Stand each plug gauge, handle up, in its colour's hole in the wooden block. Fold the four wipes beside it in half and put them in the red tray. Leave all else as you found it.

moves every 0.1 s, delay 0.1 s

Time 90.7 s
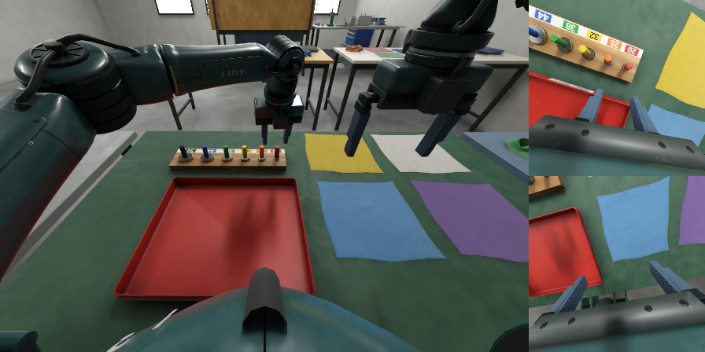C543 R550546314500600501600500500110e612504276 L508573363498597525599500511048e444520309 E500543

B492469500
B491467500
B491466500
B491467500
B492469500
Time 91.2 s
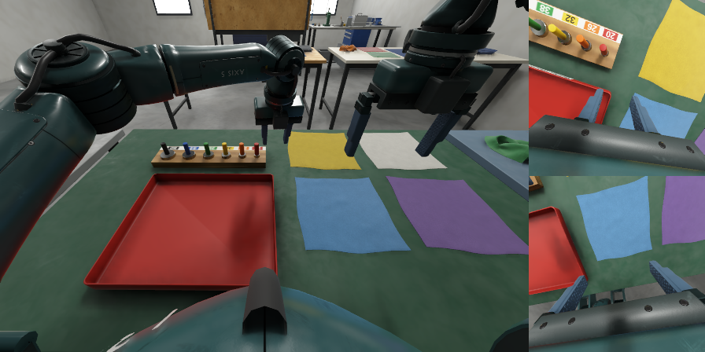C543 R550546314500600501600500500110e611504276 L507573363498597525599500511048e443520310 E500543

B493472500
B494477500
B495482500
B497487500
B498494500
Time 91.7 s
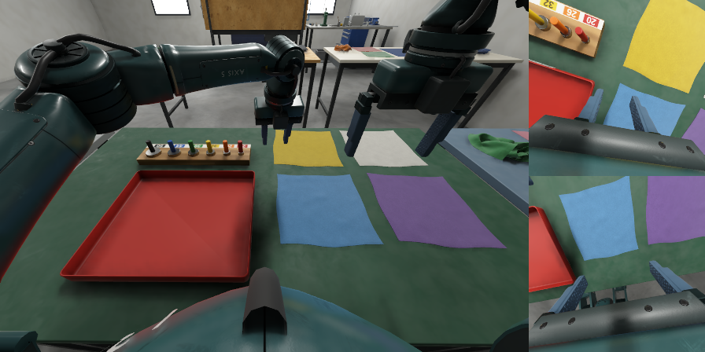C543 R550546314500600501600500500110e613504276 L507573363497597525599500511048e444520309 E500543

hold
hold
hold
hold
hold
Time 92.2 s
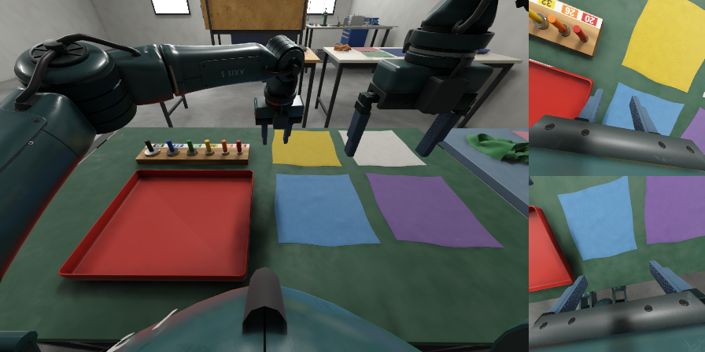C543 R550546314500600501600500500110e613504275 L507573363498597525599500511048e445520309 E500543

hold
R501503502500503500500 L500501498500497500500
R503506503500507500493 L501502496499493499500
R505510505500512500500 L502504493498490498500
R507513506500515500490 L503505491498487498500
R508514507500516500500 L502505491498485498500
